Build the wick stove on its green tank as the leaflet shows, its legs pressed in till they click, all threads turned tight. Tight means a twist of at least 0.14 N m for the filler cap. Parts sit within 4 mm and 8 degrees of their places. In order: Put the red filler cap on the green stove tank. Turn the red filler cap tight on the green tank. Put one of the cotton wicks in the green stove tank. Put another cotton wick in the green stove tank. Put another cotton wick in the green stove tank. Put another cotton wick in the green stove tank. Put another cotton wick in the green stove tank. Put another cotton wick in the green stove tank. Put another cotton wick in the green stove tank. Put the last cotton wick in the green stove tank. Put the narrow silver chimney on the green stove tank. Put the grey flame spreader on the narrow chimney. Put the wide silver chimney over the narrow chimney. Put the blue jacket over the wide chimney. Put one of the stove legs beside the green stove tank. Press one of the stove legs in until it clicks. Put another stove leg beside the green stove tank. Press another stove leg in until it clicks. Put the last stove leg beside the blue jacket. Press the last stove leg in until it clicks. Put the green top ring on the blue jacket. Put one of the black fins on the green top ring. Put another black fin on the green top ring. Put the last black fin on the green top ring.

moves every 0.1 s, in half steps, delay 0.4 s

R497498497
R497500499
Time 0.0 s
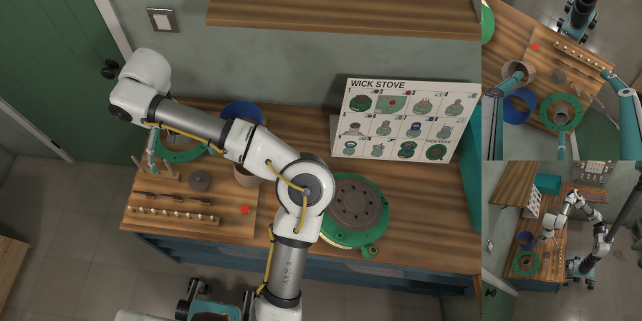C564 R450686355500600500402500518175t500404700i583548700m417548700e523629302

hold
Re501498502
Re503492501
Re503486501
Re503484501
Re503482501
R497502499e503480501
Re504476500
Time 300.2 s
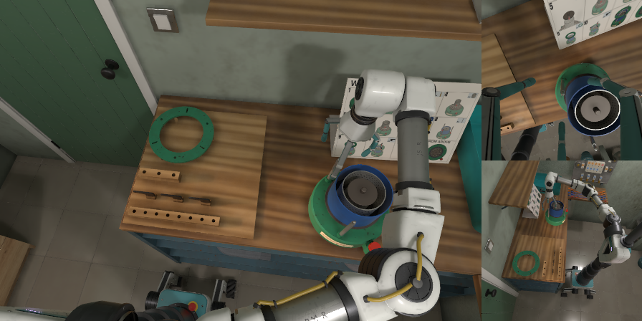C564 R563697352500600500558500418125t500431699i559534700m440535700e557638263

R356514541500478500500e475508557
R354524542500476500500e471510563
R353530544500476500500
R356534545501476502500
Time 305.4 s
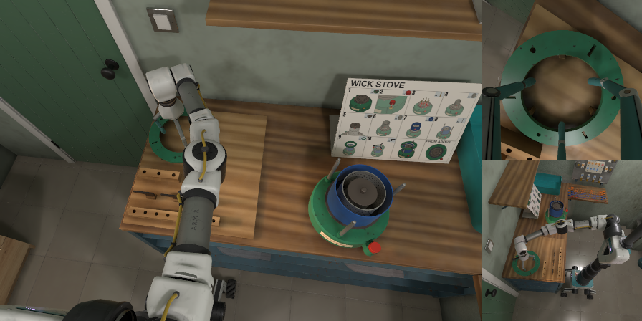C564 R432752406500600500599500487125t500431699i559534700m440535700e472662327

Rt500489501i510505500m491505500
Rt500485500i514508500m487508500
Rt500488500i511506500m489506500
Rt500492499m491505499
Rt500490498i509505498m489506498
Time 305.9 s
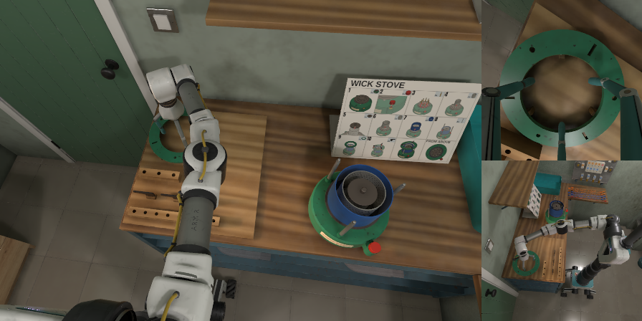C564 R432752406500600500599500487135t500426700i564537700m436537700e472662327

Rt500490497i511506497m488508497
Rt500488498i512507497m487509497
Rt500487497i514508496m485510496
R499500498500500500500t500486496i515509495m484511495
Rt500485496i516510495m482512494
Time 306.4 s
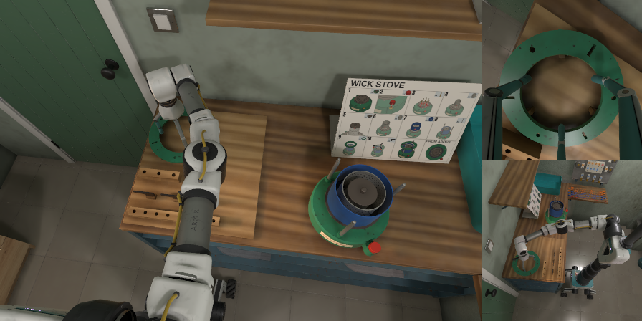C564 R433751406500600500599500487143t500421701i567539701m433538702e472662327

Rt500483495i518511494m481513493
Rt500482495i519512494m479514493
Rt500481494i521513493m478515492
Rt500480494i522514492m476517491
Rt500479494i524515492m475518491
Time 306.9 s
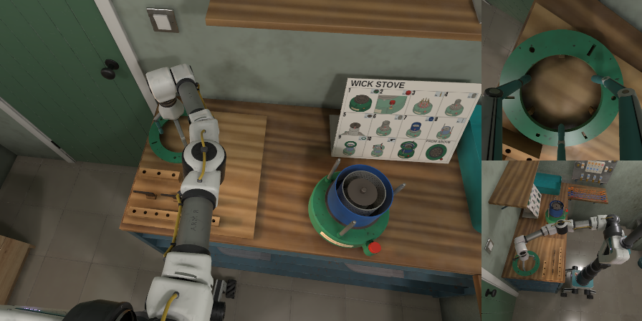C564 R433751407500600500599500487144t500420701i568538701m433538702e472661327

Rt500477493i525516491m473519490
Rt500476493i526517490m472520489
Rt500475492i528518489m470521488
Rt500474492i529519489m469522487
Rt500472491i530520488m467523486
R497488497i532521487m466524485
R498470496i533522486m465525484
R506448493500502500500i535523485m463526483
R518432485i536524484m462527482
R540422473500504500500i537524484m460527482
R568418461500506500500t500472491i538525483m460528481
R593416449500508500500i539525482m459529480
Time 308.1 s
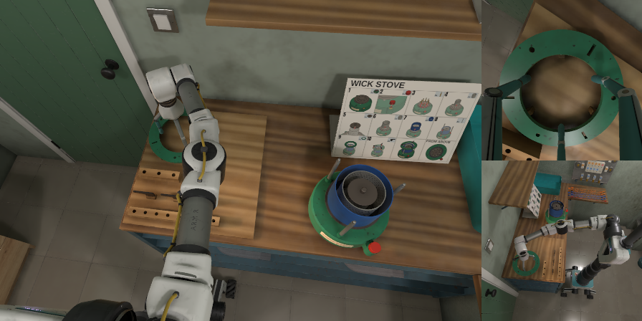C564 R433750407500600500599500487144t500420701i567539701m433538702e473660328

R609416440500508500500i540525482
R617420434498508501500i541525481
R622424430498508501500i542526480
R625426431498508501500
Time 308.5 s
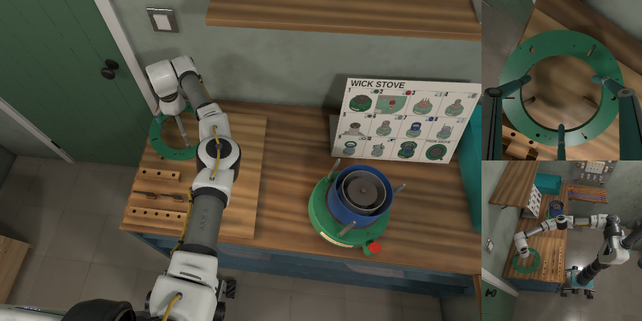C564 R439740403500600500599500485144t500421701i567539701m433538702e489656326

R626428430497508499500i542525480
R626430430499508498500m458527480
R626432430499508498500
R626434430500508500500
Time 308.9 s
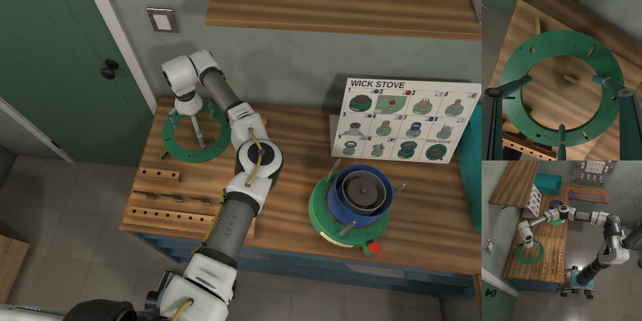C564 R457728394500600501598500481144t500422701i568540701m433540702e511651318

R627436427498508501500m458526480
R628436429498508501500
R628438429497508499500m457526480
R628438429499508498500
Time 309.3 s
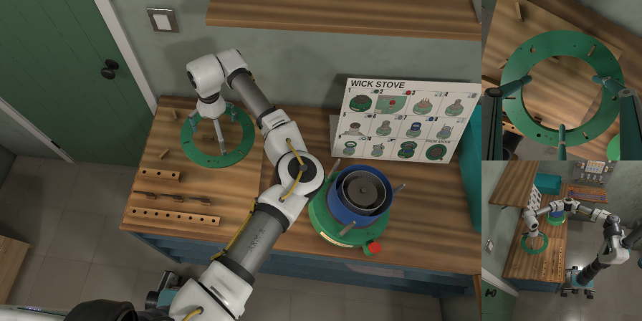C564 R476718383500600501597500477144t500422701i568540701m433540702e528647307

R628440429499508498500
R630442428499510498500
R630442428i542524480m457525480
R633446429500508500500
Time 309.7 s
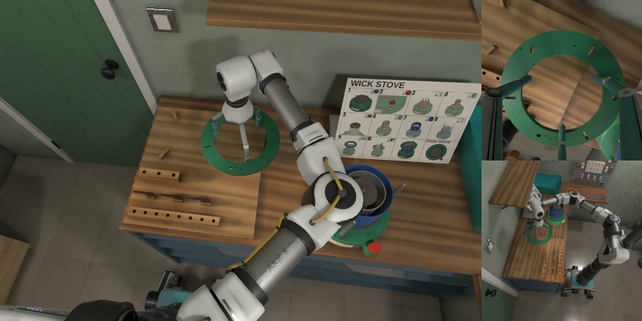C564 R496709372499600500596501473144t500422701i568540701m433540702e542643293

R633450429500508500500
R634456428500510500500i543524480
R634460428
R637468429499508498500
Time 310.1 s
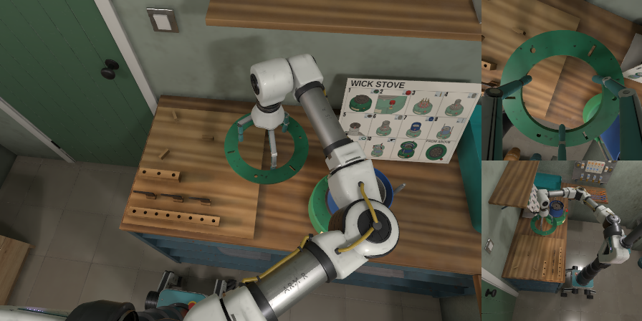C564 R516701362500600500595500469144t500422701i568540701m433539702e551640278

R639476429499508498500
R640486430499510498500
R642494430500510500500m457525480
R638500431500508500500
